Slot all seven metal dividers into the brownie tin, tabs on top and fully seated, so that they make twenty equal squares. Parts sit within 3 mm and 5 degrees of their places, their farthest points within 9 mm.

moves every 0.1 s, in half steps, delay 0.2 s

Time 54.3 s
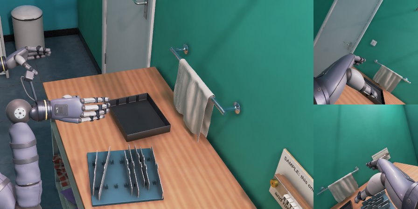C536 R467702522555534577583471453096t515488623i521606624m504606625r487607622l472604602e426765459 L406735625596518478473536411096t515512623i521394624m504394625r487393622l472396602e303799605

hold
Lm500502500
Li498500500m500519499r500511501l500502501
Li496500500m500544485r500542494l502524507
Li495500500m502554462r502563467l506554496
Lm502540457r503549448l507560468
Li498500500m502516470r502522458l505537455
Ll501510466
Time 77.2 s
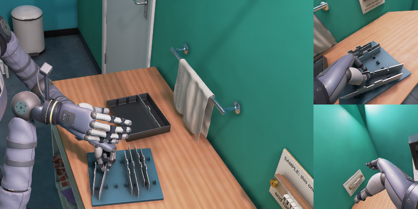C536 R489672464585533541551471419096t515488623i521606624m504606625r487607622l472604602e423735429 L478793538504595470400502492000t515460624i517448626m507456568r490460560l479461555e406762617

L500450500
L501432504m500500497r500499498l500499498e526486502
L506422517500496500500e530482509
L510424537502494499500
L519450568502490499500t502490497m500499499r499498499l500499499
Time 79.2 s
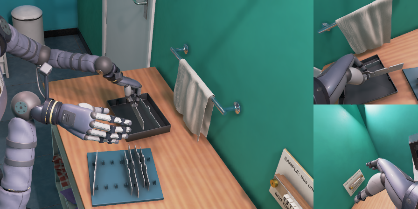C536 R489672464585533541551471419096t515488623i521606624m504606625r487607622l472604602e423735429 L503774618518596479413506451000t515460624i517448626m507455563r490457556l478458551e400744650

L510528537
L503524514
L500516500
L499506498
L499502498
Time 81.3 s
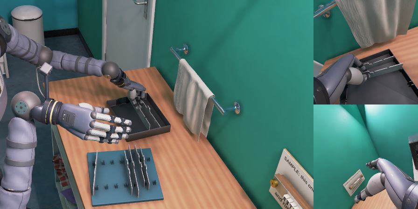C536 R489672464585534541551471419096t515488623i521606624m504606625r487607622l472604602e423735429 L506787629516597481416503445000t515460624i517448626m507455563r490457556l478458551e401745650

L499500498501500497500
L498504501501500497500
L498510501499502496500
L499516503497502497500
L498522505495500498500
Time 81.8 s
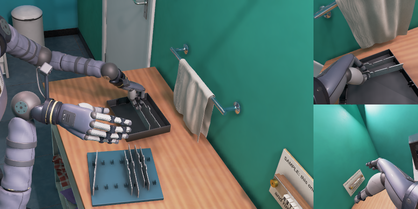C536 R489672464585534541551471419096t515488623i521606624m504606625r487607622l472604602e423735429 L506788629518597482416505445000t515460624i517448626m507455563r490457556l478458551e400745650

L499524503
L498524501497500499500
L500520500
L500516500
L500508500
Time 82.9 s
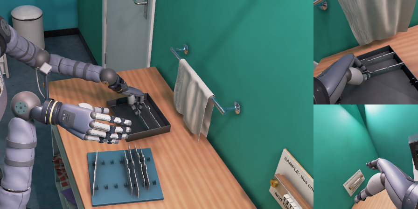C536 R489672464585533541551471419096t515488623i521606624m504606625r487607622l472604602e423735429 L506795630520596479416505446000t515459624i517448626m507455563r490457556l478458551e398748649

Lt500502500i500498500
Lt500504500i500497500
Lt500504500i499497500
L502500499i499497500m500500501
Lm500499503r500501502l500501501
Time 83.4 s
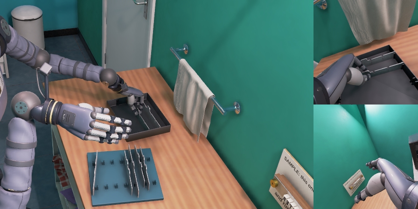C536 R489673464585534541551471419096t515488623i521606624m504606625r487607622l472604602e423735429 L506795630519596479416505446000t515462624i516445626m507455563r490457556l478458551e398748649

L500496500i500498500m500501507r500502506l501502505
L500476500m500501504r500501505l500501504
L500456500m500501506r500501503l501501506
L501438496m500501504r500502503
L499432485m500501504r500502503l501501504e510480516
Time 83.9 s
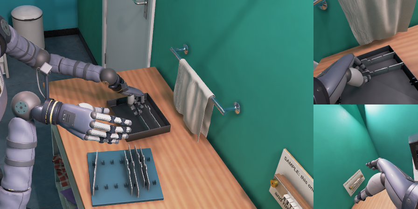C536 R489672464585534541551471419096t515488623i521606624m504606625r487607622l472604602e423735429 L506794630519596479416505446001t515465624i516442626m507456569r490459561l478460554e398747649

L499446454502504499500m499500502r500501503
L499468422503506501500
L498488401503508501500m500500501r500499501
L498494395504508501500r500499501
L497500391504508501500r500499501
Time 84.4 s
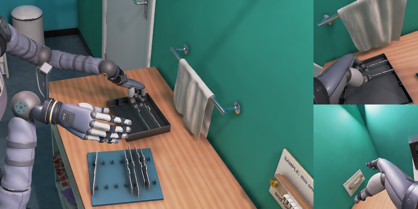C536 R489672465585533541551471419096t515488623i521606624m504606625r487607622l472604602e423735429 L506780621519596479415506447001t515465624i516441626m506456573r490461565l479461559e401745649

L499500391504508499500e533520449
L499500391504508499500
L497498393504508501500
L497500391504508501500
L499500392504508501500
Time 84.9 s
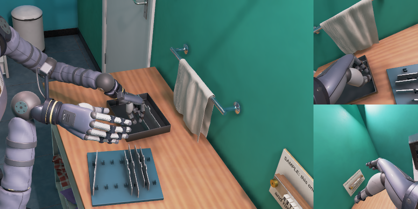C536 R489672464585534541551471419096t515488623i521606624m504606625r487607622l472604602e423735429 L505779592518597482412508454001t515465624i516441626m506457574r490460566l479461560e409751636

L497500393504508501500e535508435
L497500393504508499500e532504434
L497500393504508499500e531502428
L498500395504508499500e528500427
L498506408504506501500e522498435
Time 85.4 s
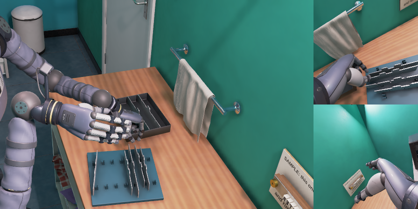C536 R489673464585534541551471419096t515488623i521606624m504606625r487607622l472604602e423735429 L505779564517597485408509461001t515465624i516441626m506457574r490460566l479461560e418755618

L498514427503506501500
L498516456
L499516484
L499512496
L500506500
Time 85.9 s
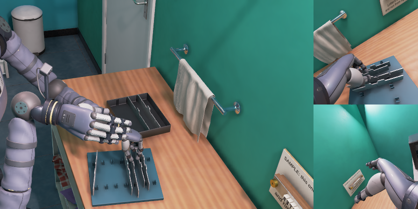C536 R490673464585534541551471419096t515488623i521606624m504606625r487607622l472604602e423735429 L504782542515598487406510466001t515465624i516441626m506457574r490460566l479461560e423754603

hold
hold
hold
hold
L498514501
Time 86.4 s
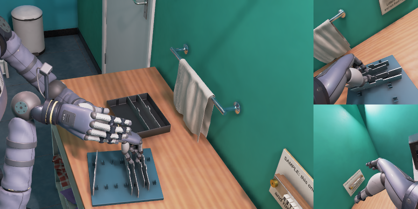C536 R489673464585533541551471419096t515488623i521606624m504606625r487607622l472604602e423735429 L504783542516598487406510466001t515465624i516441626m506457574r490460566l479461560e423755602

L498526501
L500532500
L501526502501500497500
L500516500
L498506501
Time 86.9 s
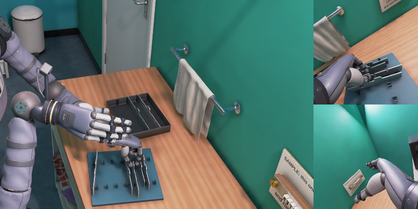C536 R489673464585534541551471419096t515488623i521606624m504606625r487607622l472604602e423735429 L504788542516598487406510466001t515465624i516441626m506457574r490460566l479461560e422756602

hold
hold
L500500500t500496500i500505500
Lt500495500i501506500
Li501507499
Lt500496500
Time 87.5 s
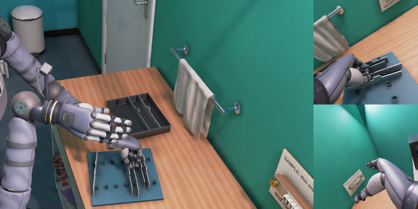C536 R489672464585533541551471419096t515488623i521606624m504606625r487607622l472604602e423735429 L504790542516598487406511467000t515464624i516442626m506457574r490460566l479461560e421756602

Lt500498499
Lt501494498i501507498m500500499r500500499l500500499
Lt501490496i502511496m500500497r500500497l501500497
hold
Lm500500497r500500497l501499497
Lt501490497m500500497r500500497l501500497
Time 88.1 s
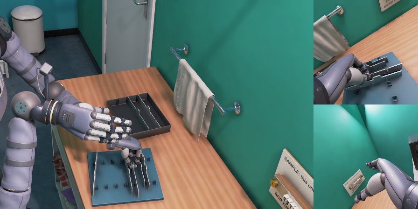C536 R489672464585534541551471419096t515488623i521606624m504606625r487607622l472604602e423735429 L504790542516598487406511467000t515460624i517448626m506457573r490460564l479461558e421756602

Lm500500497l500500498
Lm500500497r500500497l500500498
hold
L500498500m500500497r500499497l500499498
L500486500
L500470500m500500497l500499498
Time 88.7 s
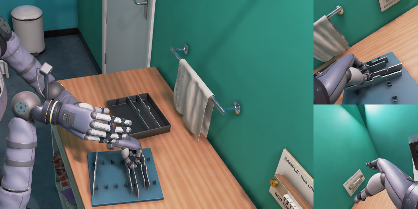C536 R489672464585534541551471419096t515488623i521606624m504606625r487607622l472604602e423735429 L504790542516598487406511467000t515460624i517448626m506456567r490460559l479460554e421756602

L500450500
L499434503m500499498r500499499l500499499e521484506
L499422517e522480516
L498424537501498502500e517482526
L493448568501494502500r499499499e500492544
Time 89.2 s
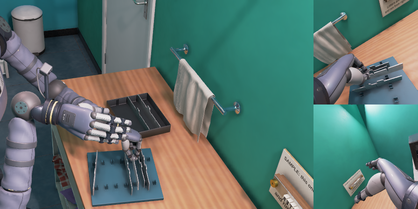C536 R489673464585533541551471419096t515488623i521606624m504606625r487607622l472604602e423735429 L504778542517598487406512467000t515460624i517448626m507456563r490459557l478459551e423754602

L490476594501492502500e484500565
L487496610501492502500e471504575
L487502612501490502500e466502575
L487504610501490502500e464498574
L489502609501490502500
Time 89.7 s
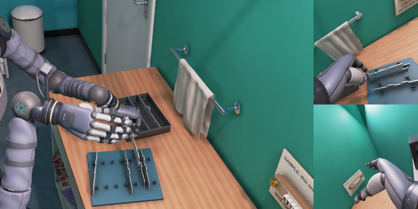C536 R489672464585533541551471419096t515488623i521606624m504606625r487607622l472604602e423735429 L502769564516598488408510461000t515460624i517448626m506455563r490458556l478459551e422753616

L489502611501492504500
L489502611501490504500
L487504612501490502500
L489502609501490502500e457478565
L489502609503490501500e458474563
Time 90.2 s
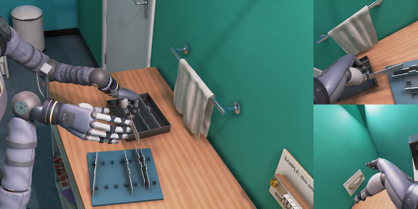C536 R489672464585533541551471419096t515488623i521606624m504606625r487607622l472604602e423735429 L499770594515598490412508453000t515460624i517448626m506455563r490458556l478459551e412751634

L489506605503492501500e458476557
L490518588501492502500e460482543
L493528568501494502500
L496528537
L498524511
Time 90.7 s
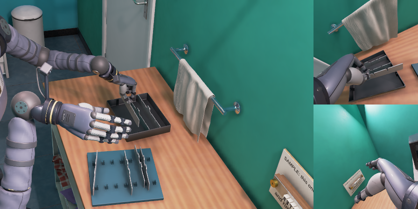C536 R489672465585534541551471419096t515488623i521606624m504606625r487607622l472604602e423735429 L496773620514599492416508446000t515460624i517448626m506455563r490458556l478459551e400746649

L500514500
L501506497t502490497r500499500
hold
hold
hold
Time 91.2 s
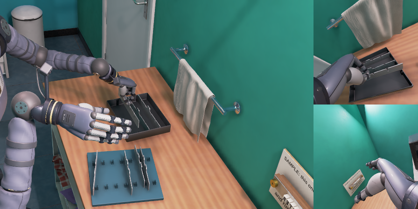C536 R489673464585534541551471419096t515488623i521606624m504606625r487607622l472604602e423735429 L496777623514599492416508446000t515460624i517448626m506455563r490457556l478459551e397746651

L498512501504498501500
L496524501507496502500
L498528501
L500520500
L499514498
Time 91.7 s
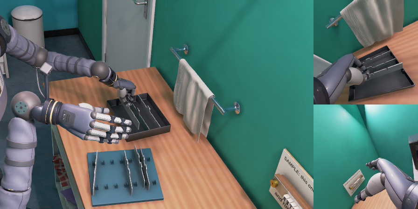C536 R489672464585534541551471419096t515488623i521606624m504606625r487607622l472604602e423735429 L495780623513599496417509445000t516460624i517448626m506455563r490457556l478459551e397747650

L501510496
L501506496
L501502497
hold
hold
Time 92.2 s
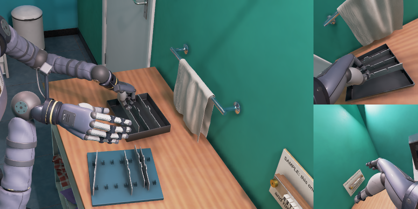C536 R489672464585534541551471419096t515488623i521606624m504606625r487607622l472604602e423735429 L496784623513599496417509445000t516460624i517448626m506455563r490457556l478459551e397748649

L500500500
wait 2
L500502500499500498500
L498508501497502497500
L497514503495502498500
L498518505495500498500
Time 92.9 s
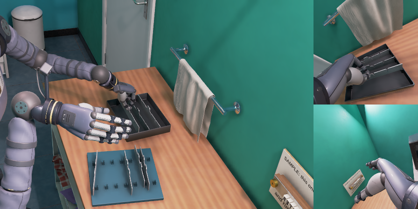C536 R489672464585534541551471419096t515488623i521606624m504606625r487607622l472604602e423735429 L496784623514599495417509445000t516460624i517448626m506455563r490457556l478459551e397748648

L499522504495500498500
L499526503
L499524503497500499500
L498520501
L498512501
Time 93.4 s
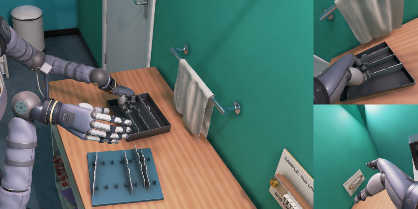C536 R489672464585534541551471419096t515488623i521606624m504606625r487607622l472604602e423735429 L495790624516598491417508445000t516460624i517448626m506455563r490457556l478459551e393749649

L500506500
L500502500
L500502500
hold
hold
Lt501495498i500505498
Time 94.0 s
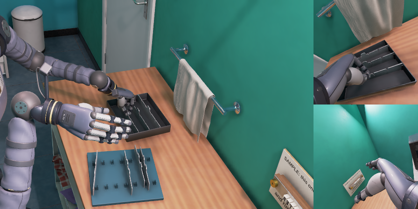C536 R489672464585533541551471419096t515488623i521606624m504606625r487607622l472604602e423735429 L495792624516598491417508445000t516460624i517447626m506455563r490457556l478459551e393750648

Lt499500500i500501500
Lt500502500i500499500
Lt500503500i500498500
Lt501504500i500496500
Lt500506500i499493500m500500502r500501502l500501501
Lt500504500m500503504r500500504l500501504
Lm500501507r500501504l500501503
Lm500500504r500503504l501501505
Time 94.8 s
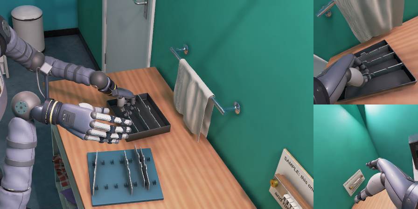C536 R489672464585534541551471419096t515488623i521606624m504606625r487607622l472604602e423735429 L495792624516598491417508445002t515466624i516442626m507456564r490458557l478459552e393750648

Lm500500503r500502504l501501504
L500488500m500500502r500502503l501501504
L500468500m500500502r500500502
L499450492m500500502r500500502
L500442475503502501500m500500502
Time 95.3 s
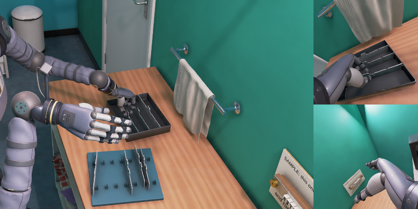C536 R489672464585534541551471419096t515488623i521606624m504606625r487607622l472604602e423735429 L495791624516598491417508445004t516467624i516439626m507457570r490460564l479461559e393750648

L504450450507504502500m500500502r500500502e534498488
L505470422510506503500m500500502e547508469
L506488401510508505500m500499502
L506496392512510504500
L506498392512510504500
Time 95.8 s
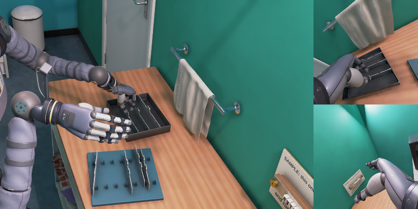C536 R489672465585534541551471419096t515488623i521606624m504606625r487607622l472604602e423735429 L496780611514599495415510448004t516467624i516439626m507457573r490460566l479461559e399749646

L504500393512510504500
L504500393512510504500e551508428
L506500392512510504500e553502425
L506500392512510504500e549500422
L506500392512510504500e546498417
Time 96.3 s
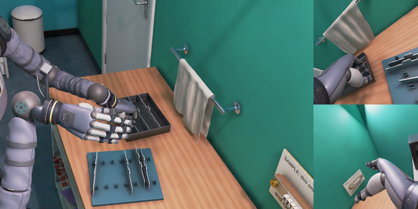C536 R489672464585534541551471419096t515488623i521606624m504606625r487607622l472604602e423735429 L497779583510599505410512457004t516467624i516439626m507456575r490460566l479461559e413754628

L504500393512508504500e542494414
L504500393512508504500e539488411
L505504403512508504500
L504510418510508503500
L500516445505506502500
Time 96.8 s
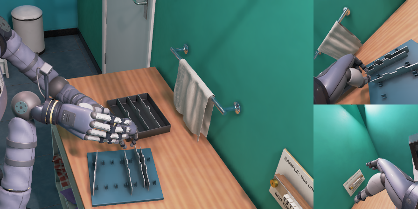C536 R489672464585534541551471419096t515488623i521606624m504606625r487607622l472604602e423735429 L498779555507598516407512466004t516467624i516439626m507456575r490460566l479461559e425753606

L501516472
L499514492
L500508500
L500504500
hold
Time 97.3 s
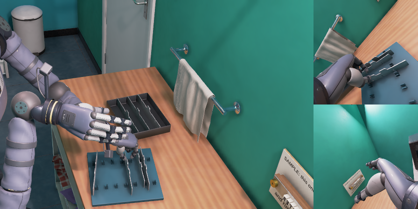C536 R489672464585534541551471419096t515488623i521606624m504606625r487607622l472604602e423735429 L499783545506598520405512470004t516467624i516439626m507456575r490460566l479461559e427751594

hold
hold
L501512502
L501524502
L499530503
L500530500
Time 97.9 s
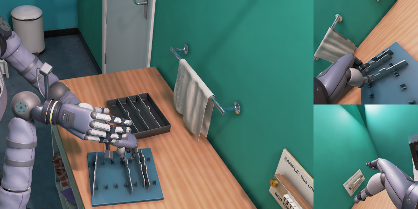C536 R489672464585533541551471419096t515488623i521606624m504606625r487607622l472604602e423735429 L499784545506598519405512470004t516467624i516439626m507456575r490460566l479461559e427752594

L500530500
L498526501
L498516501
hold
hold
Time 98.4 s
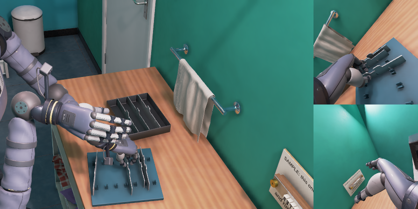C536 R489673464585534541551471419096t515488623i521606624m504606625r487607622l472604602e423735429 L499792545506598519405512470004t516467624i516439626m507456575r490460566l479461559e425754594

hold
Lt499495500i500506500
hold
Lt500495500i501507500
Lt500495500i501506499
Lt500495500
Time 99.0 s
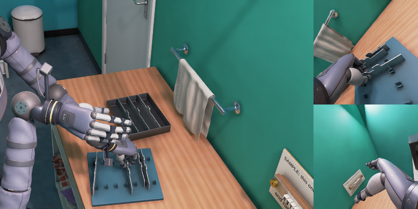C536 R489672464585533541551471419096t515488623i521606624m504606625r487607622l472604602e423735429 L499793545506598519405512470000t515464624i516443626m507456575r490460566l479461559e424754594

Lt500499499
Lt501495498i501506498m500500499r500499499
Lt501491496i502511496m500500497r500500497l500500498
Lt501490496i502511496l501500497
L500492500m500500497r500500497
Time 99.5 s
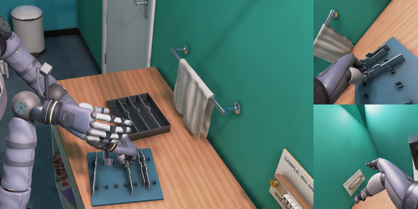C536 R489672464585533541551471419096t515488623i521606624m504606625r487607622l472604602e423735429 L499793545506598519405512470000t515461624i517447626m507456574r490460566l479461559e424754594

L500480500t501491497m500500497r500500497l501499497
L500464500m500500497r500500497e515488506
L500446500m500500497r500500497l500500498
L501428504502502499500m500500497r500500497l500500498
L503416508500504500500
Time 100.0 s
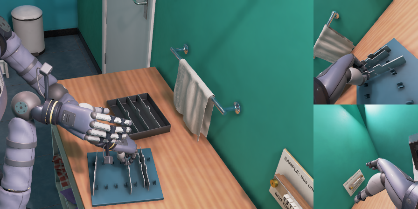C536 R489672464585533541551471419096t515488623i521606624m504606625r487607622l472604602e423735429 L499789545506598519405512470000t515460624i517448625m507456569r490460561l479460555e426753594

L506426523500512500500m500500497r500499498l500499498
L512452547500526500500
L516480564501534502500m500500497r500499499
L519494569500536500500
L519500569500536500500m500499498r499499499l500499499e485490594
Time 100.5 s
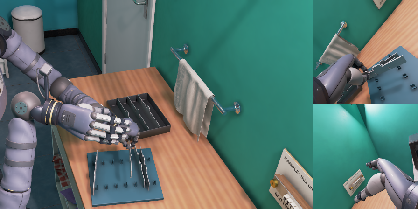C536 R489673464585533541551471419096t515488623i521606624m504606625r487607622l472604602e423735429 L500771550508598519403512479000t515460624i517448625m507456565r490460558l479460552e430749601

L517502568500538500500e481484593
L519500568500538500500e477480588
L519502569498536501500t502490497i501509497r500498499e475478582
L517504570498536501500
L519502569500538500500
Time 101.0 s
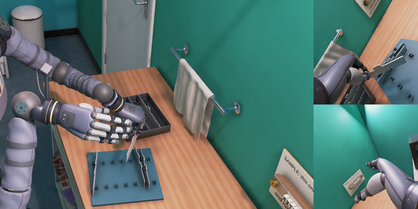C536 R490672464585533541551471419096t515488623i521606624m504606625r487607622l472604602e423735429 L505771568514598516402512513000t515460624i517448625m507455562r490459557l478458551e425746625

L519502569500538500500
L519500569498536501500
L519502569498536501500
L519502568500538500500
L517502568500538500500
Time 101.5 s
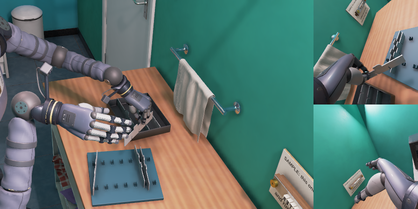C536 R489672464585533541551471419096t515488623i521606624m504606625r487607622l472604602e423735429 L511771586518598510412511545000t515460624i517448626m507455562r490457556l478458551e420738643

L517502570500538500500
L519500569500538500500
L521502567500536500500
L518508559497532499500
L512522547498528501500
